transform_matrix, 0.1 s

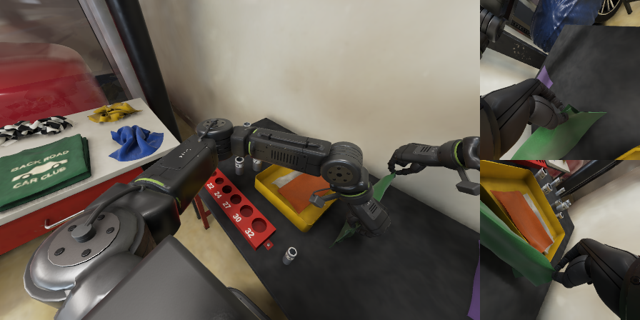R 642 -132 171, 33 -9 -94, 26 96 0, 0, tips 12 33 104, 14 46 105, 6 38 54, -9 36 48, -18 35 44. L 428 -84 119, 25 -7 -96, 26 97 0, 0, tips 12 -31 104, 14 -44 104, 6 -38 53, -9 -36 47, -18 -35 42. Base. Head 36 44. Camera 121 49 517, 58 43 -69, 59 -81 0
right matrix: -0.909 0.262 0.325 0.642 0.247 0.965 -0.088 -0.132 -0.337 0.001 -0.942 0.171; gripper: 0.000; thumb: 0.012 0.033 0.104; index: 0.014 0.046 0.105; middle: 0.006 0.038 0.054; ring: -0.009 0.036 0.048; little: -0.018 0.035 0.044
left matrix: -0.932 0.259 0.254 0.428 0.249 0.966 -0.069 -0.084 -0.263 -0.001 -0.965 0.119; gripper: 0.000; thumb: 0.012 -0.031 0.104; index: 0.014 -0.044 0.104; middle: 0.006 -0.038 0.053; ring: -0.009 -0.036 0.047; little: -0.018 -0.035 0.042
base: 0.000 0.000 0.000
head: 0.631 0.762

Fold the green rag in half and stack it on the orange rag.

right matrix: -0.907 0.262 0.330 0.635 0.249 0.965 -0.082 -0.157 -0.340 0.007 -0.940 0.146; thumb: 0.013 0.038 0.102; index: 0.015 0.041 0.103; middle: 0.006 0.038 0.055; little: -0.018 0.034 0.044
left matrix: -0.933 0.259 0.252 0.422 0.249 0.966 -0.069 -0.105 -0.261 -0.001 -0.965 0.098; thumb: 0.014 -0.043 0.100; index: 0.016 -0.033 0.099
